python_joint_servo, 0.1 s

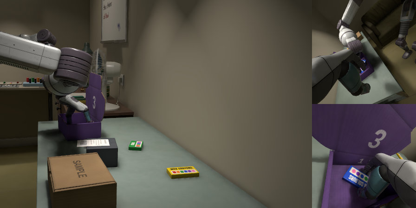R joints 101 31 -99 109 44 -102 130, 679 -83 27, 0 1 -100, 64 -77 -1, 53, tips 22 21 153, 30 94 155, 6 94 154. L joints 85 50 -47 105 103 -87 -61, 656 179 239, 13 -4 -99, 31 95 0, 50, tips 21 -23 153, 29 -93 155, 6 -93 154. Torso joints 446. Base. Camera 10 -1364 416, 67 72 -18, 74 -67 4
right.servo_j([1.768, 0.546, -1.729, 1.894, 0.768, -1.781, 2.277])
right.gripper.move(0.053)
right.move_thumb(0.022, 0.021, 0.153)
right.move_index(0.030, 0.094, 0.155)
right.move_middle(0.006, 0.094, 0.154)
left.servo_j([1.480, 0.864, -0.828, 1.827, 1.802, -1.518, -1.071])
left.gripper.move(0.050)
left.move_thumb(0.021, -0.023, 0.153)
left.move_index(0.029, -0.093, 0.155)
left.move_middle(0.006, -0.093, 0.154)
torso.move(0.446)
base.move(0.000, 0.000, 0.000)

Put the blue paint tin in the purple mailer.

right.servo_j([1.770, 0.546, -1.727, 1.897, 0.769, -1.784, 2.276])
right.gripper.move(0.039)
right.move_thumb(0.022, 0.020, 0.153)
right.move_index(0.031, 0.094, 0.154)
right.move_middle(0.005, 0.094, 0.154)
left.move_thumb(0.021, -0.022, 0.153)
